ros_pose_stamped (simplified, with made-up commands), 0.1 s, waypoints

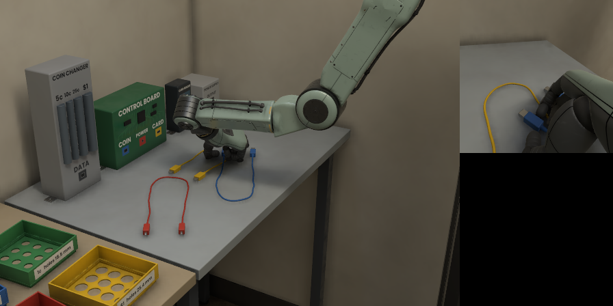R 557 -217 -2, 25 -39 -88, -84 -54 0, 14, tips 23 32 128, 24 78 131, 8 52 89, -14 49 80. Camera 46 1352 782, 27 -86 -42, -95 -30 0
pose: {position: {x: 0.5566, y: -0.2167, z: -0.0020}, orientation: {x: 0.853, y: -0.463, z: 0.210, w: 0.116}}
gripper: {position: 0.0144}
thumb: {thumb_x: 0.0225, thumb_y: 0.0316, thumb_z: 0.1282}
index: {index_x: 0.0237, index_y: 0.0779, index_z: 0.1306}
middle: {middle_x: 0.0078, middle_y: 0.0523, middle_z: 0.0895}
ring: {ring_x: -0.0137, ring_y: 0.0485, ring_z: 0.0798}

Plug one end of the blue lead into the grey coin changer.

pose: {position: {x: 0.5561, y: -0.2166, z: -0.0033}, orientation: {x: 0.852, y: -0.463, z: 0.215, w: 0.115}}
gripper: {position: 0.0098}
thumb: {thumb_x: 0.0225, thumb_y: 0.0346, thumb_z: 0.1282}
index: {index_x: 0.0237, index_y: 0.0729, index_z: 0.1306}
middle: {middle_x: 0.0078, middle_y: 0.0524, middle_z: 0.0896}
ring: {ring_x: -0.0137, ring_y: 0.0485, ring_z: 0.0791}
